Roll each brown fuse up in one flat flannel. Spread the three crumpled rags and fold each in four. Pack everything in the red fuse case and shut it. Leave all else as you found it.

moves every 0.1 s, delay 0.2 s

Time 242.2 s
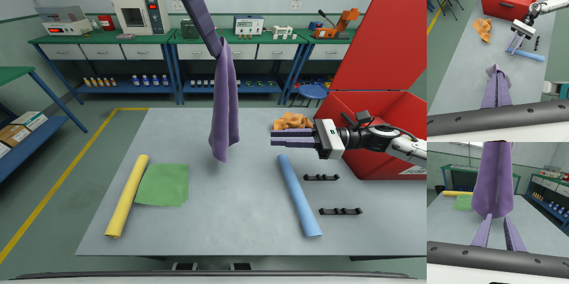C548 R546584332407526526527500596030e631544246 L500521336548587512543489410002e422470268 E500548

L500499500493487498500e497503504
L500500500493487499500e497503504
L500501500492486499500e498503504
L500500500492486498500e499503503
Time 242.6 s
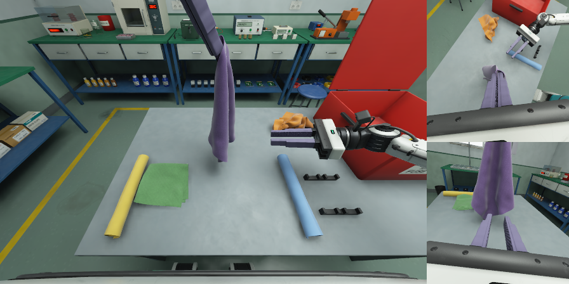C548 R546584332407526526527500596030e631544246 L500521336547587513559479422002e421471270 E500548

L500499500492485498500
L500499500492485499500e500501501
L500499500492485499500
L500500500492484499500e501501501
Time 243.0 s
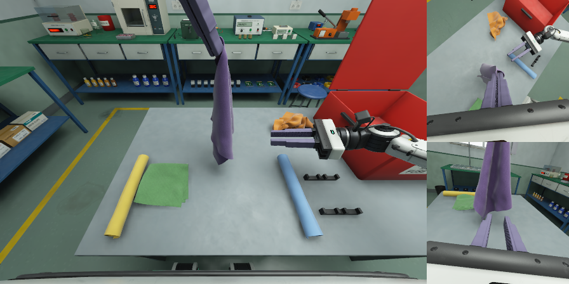C548 R546584332407526526527500596030e631544246 L500521336547588512574469441002e421472271 E500548

L500500500492484499500
L500500500492484498500
L500500500492484498500e500501502
L500500500491484499500
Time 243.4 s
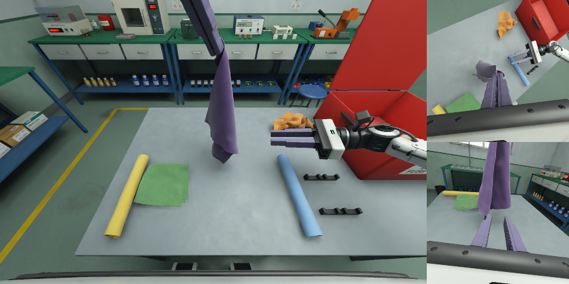C548 R546584332407526526527500596030e631544246 L500521336545588512585461464002e422472271 E500548

L500499500491483499500
L501499500492483498500e501499499
L500499500492483498500
L499500500492483498500e501500501
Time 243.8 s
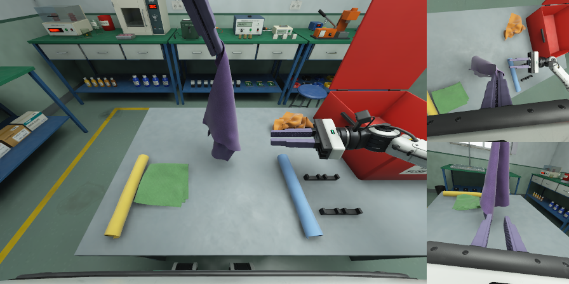C548 R546583332407526526527500596030e631544246 L500520336544589512590457492002e423472271 E500548

L500500500492484499500
L500500500492484499500e502500501
L500499500492483498500
L500500500492483498500e501500501
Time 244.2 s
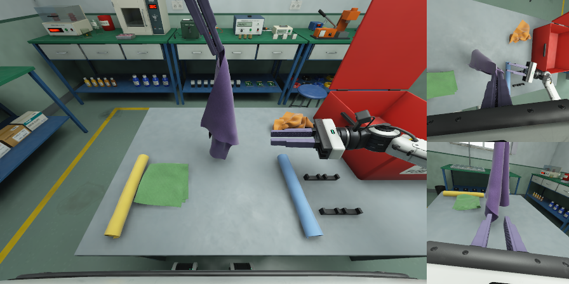C548 R546583332407526526527500596030e631544246 L500520336543589512587455520002e423472271 E500548

L500500499492484499500
L500500500492484499500e502500501
L500499500492484499500
L500500500492484499500e501501502
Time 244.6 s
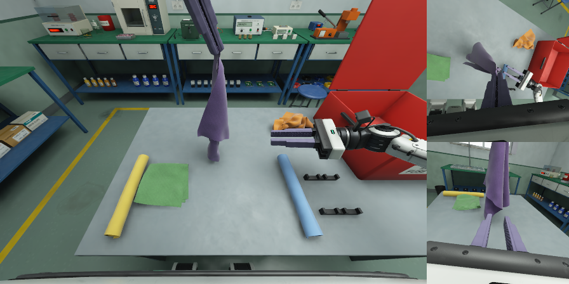C548 R546583332407526526527500596030e631544246 L500520336542590512577457547002e424472271 E500548

L501500500493485499500
L500500500493485498500
L500499500493485498500e500501501
L500499500493486499500
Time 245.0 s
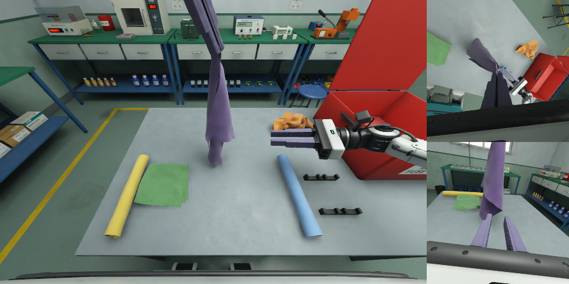C548 R546584332407526526527500596030e631544246 L500520336541590511563463569002e425472271 E500548

L500500500494486499500
L500500500494486499500
L500499499494487499500e500501502
L499500500494488499500
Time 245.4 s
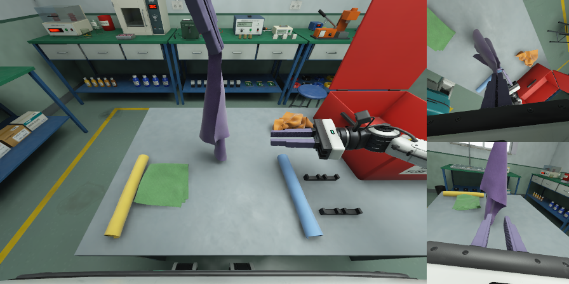C548 R546584332407526526527500596030e631544246 L500520336541591511545470584002e426471271 E500548

L499500501495489499500e500502502
L500499500495489499500
L501500500495489500500
L500500500496490500500
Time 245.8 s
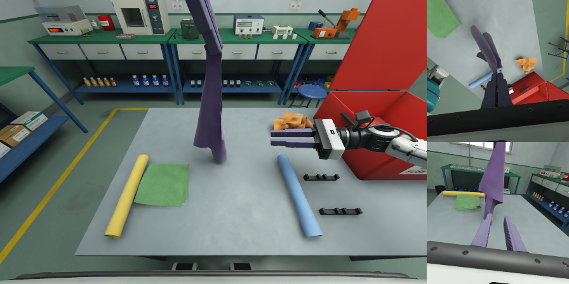C548 R546584332407526526527500596030e631544246 L500520336540591511528477593002e426472272 E500548

L500500500496491499500
L500500500496492499500e499501502
L500500500497493500500
L500500500498494500500e498502502
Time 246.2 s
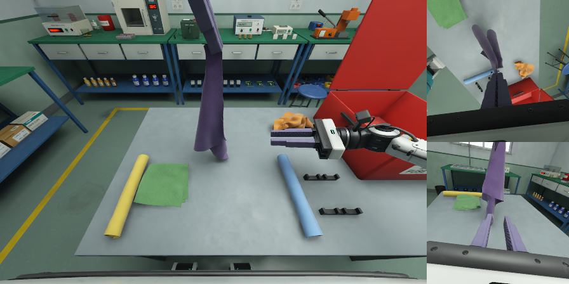C548 R546583332407526526527500596030e631544246 L500520336540591510513483598002e427471272 E500548

L500499499499496500500
L499500500
hold
hold
